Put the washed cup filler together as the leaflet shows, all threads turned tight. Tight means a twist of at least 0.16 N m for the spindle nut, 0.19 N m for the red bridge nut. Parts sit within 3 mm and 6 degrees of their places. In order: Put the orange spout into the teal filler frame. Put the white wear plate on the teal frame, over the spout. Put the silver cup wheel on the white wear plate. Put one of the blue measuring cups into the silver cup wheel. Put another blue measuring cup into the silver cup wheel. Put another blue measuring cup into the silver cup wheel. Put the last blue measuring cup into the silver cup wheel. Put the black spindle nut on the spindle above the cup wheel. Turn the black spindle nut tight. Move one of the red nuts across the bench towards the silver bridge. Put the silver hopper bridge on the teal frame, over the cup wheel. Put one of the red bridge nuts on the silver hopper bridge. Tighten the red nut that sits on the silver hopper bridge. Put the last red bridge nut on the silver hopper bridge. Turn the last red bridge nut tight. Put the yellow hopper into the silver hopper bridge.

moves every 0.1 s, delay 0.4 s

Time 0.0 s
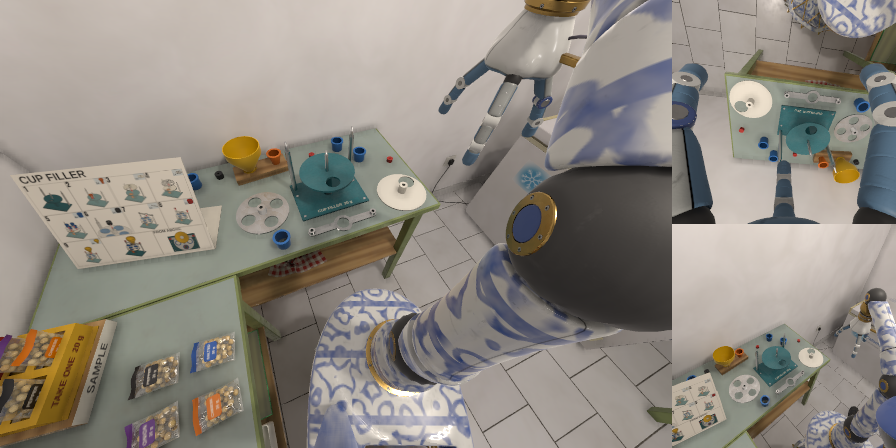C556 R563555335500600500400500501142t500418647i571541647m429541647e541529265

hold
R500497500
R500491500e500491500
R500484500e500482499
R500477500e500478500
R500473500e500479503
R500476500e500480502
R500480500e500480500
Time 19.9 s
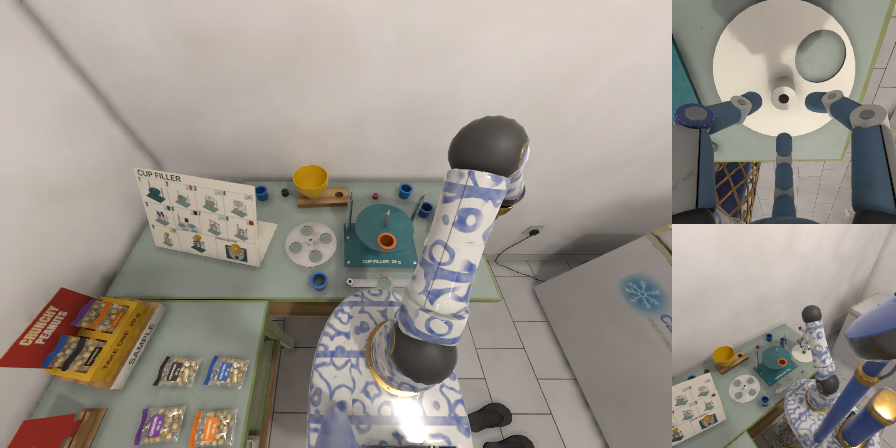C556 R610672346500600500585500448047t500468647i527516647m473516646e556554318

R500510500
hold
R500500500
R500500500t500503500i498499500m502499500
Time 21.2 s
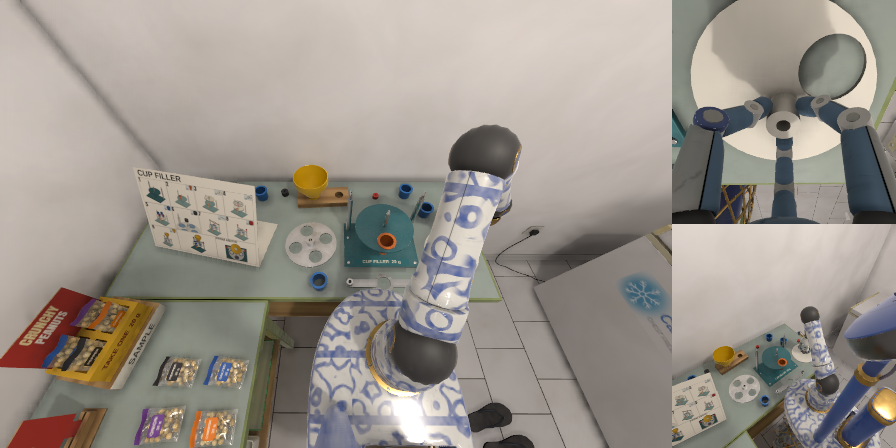C556 R611681346500600500585500448026t500480648i518511648m481512648e560559322

Rt500514493i485491491m516489490
hold
hold
hold
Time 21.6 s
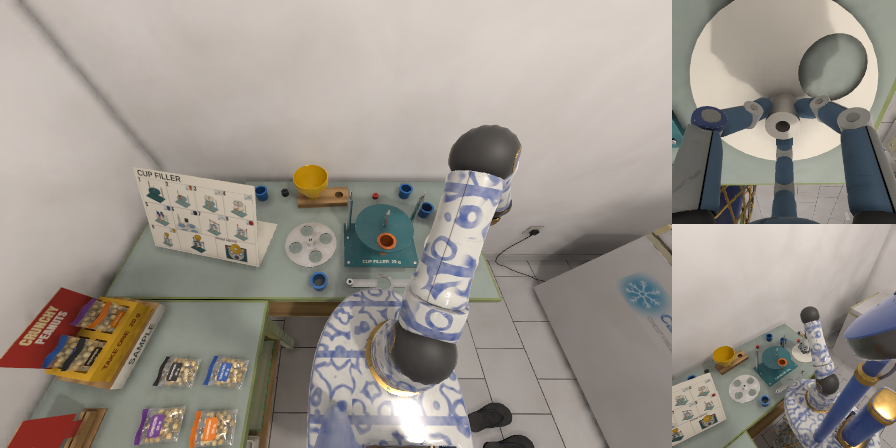C556 R610681346500600500585500448024t500480646i516510645m482511646e560559322

R500487500500499500500
R499473500500496500500
R496459498500486500500
R493450498500475500500t500515493i484489491m518488489
R491452497500467500500t500517491i482488488m520486487
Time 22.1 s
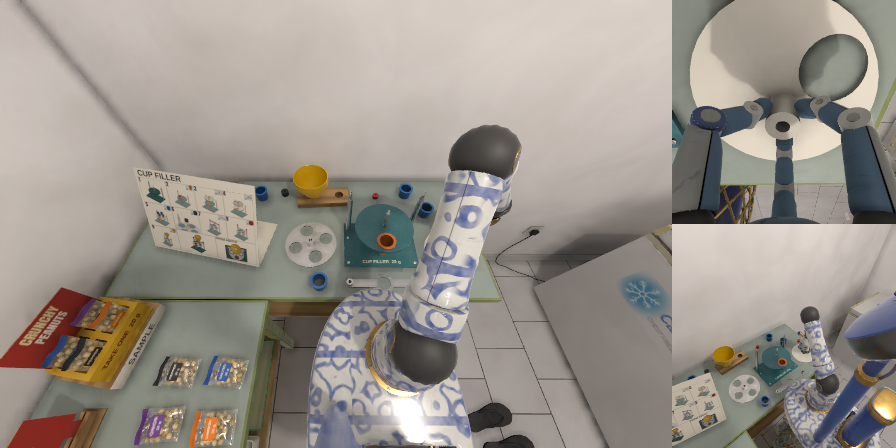C556 R610679346500600500586500448024t500480646i517510645m482511646e559558321

R489460497500463500500t500519490i479486487m523485485
R487467497500461500500t500521489i478486485m524484484
R486471497500461500500i478486486
R485474496499462500500
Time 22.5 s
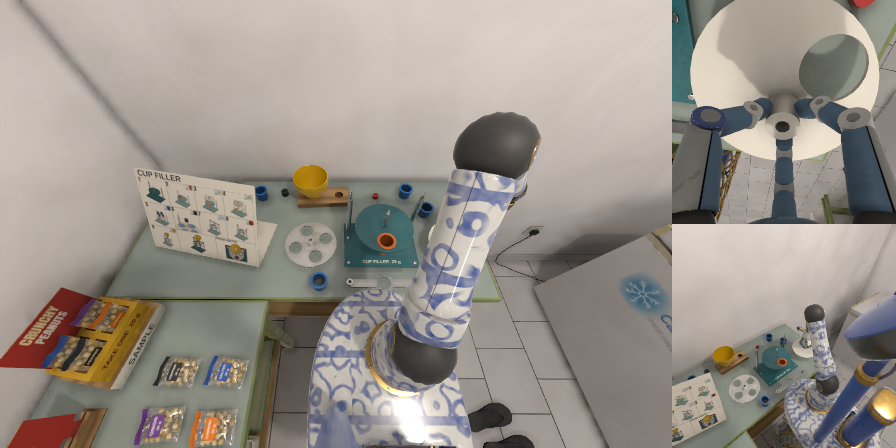C556 R608660346501600501598500480024t500480646i517510645m482511646e554546310

R484477496499462500500
R483480496500462500500
R482481496500462500500
R482483496500462500500
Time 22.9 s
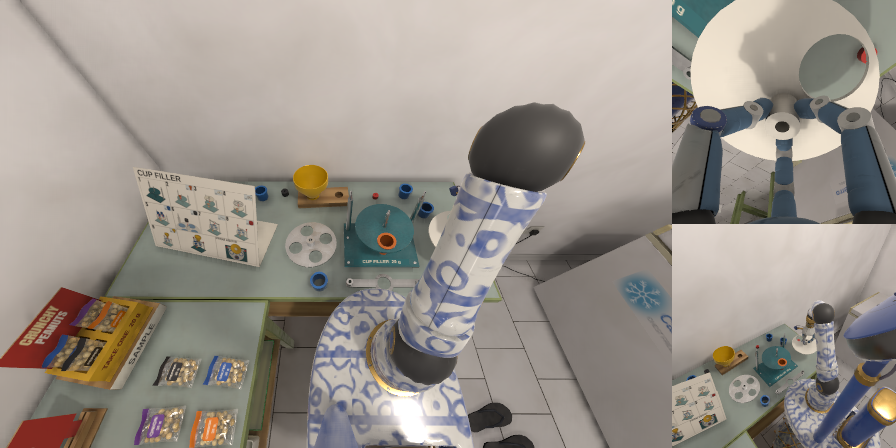C556 R601645344501600500590499544024t500480646i516510645m482511645e551538298

R482485495500462500500
R481486495500462500500
R480487495499462500500
R480488496499462500500
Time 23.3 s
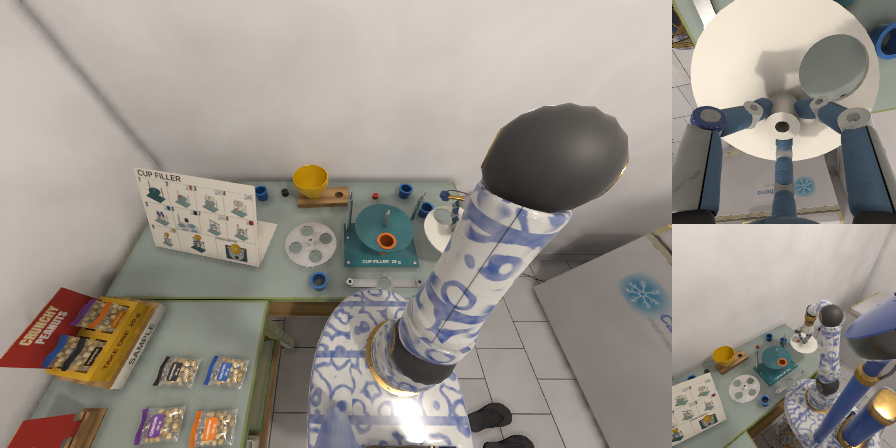C556 R593638342501600501550499587024t500480646i516510645m482511645e549534288

R480489496500462500500
R479489496500462500500
R478488496500462500500
R478489497500462500500
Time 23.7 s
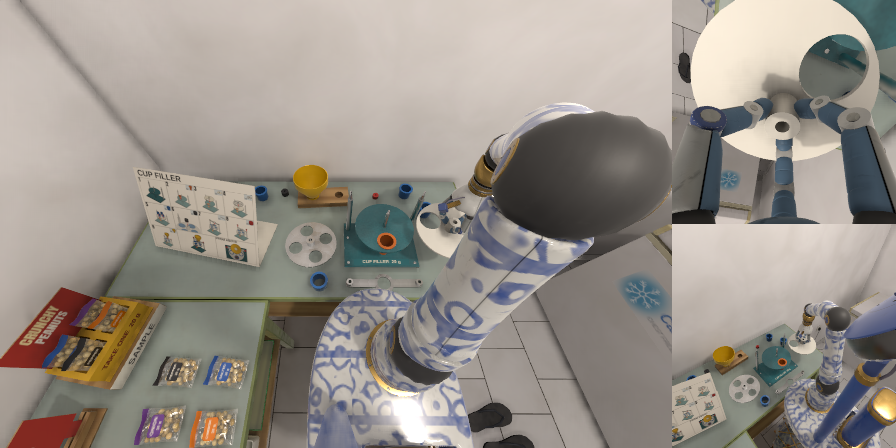C556 R585633341501600501501499600024t500480646i516510645m482511645e546531279

R478489499500462499500
R476489501499461499500i479485486m523483484
R475490502499462500500
R474491504500462500500
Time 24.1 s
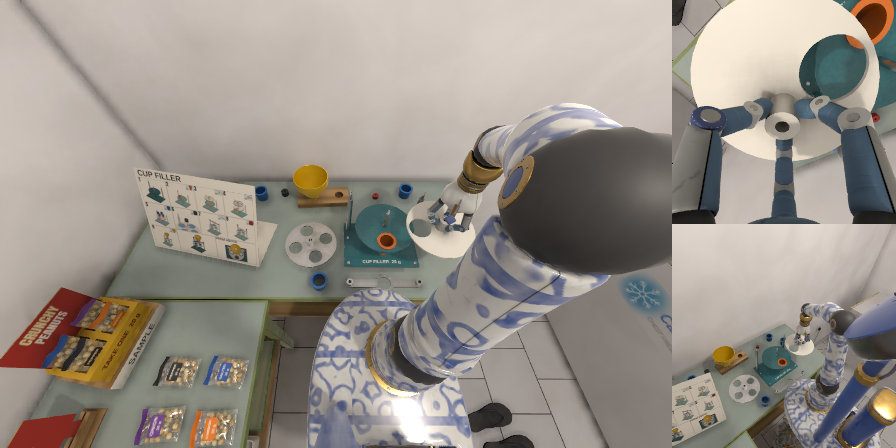C556 R574628339501600501439499580024t500480646i516510645m482511645e543530272

R473491507500462500500
R471492513500462500500
R469495519500463500500
R467501526500465500500
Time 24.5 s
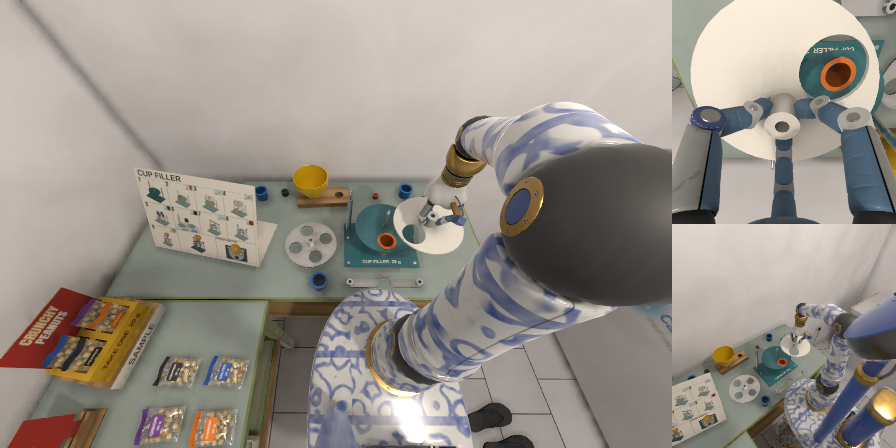C556 R565624340501600501408501539024t500480646i516510645m482510645e541529267

R467506531500469500500
R474512525500479500500
R485516515500490500500
R494511506
